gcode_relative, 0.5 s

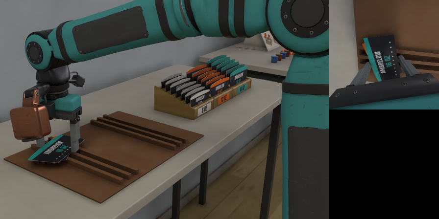R 663 -9 25, 0 0 -100, -96 -27 0, 78. Camera 16 602 430, 48 -81 -34, -86 -51 2

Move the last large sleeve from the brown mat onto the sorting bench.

G91 G1 X-4.6 Y-5.2 Z10.5 A0.0 B0.1 C-0.7 S67.1
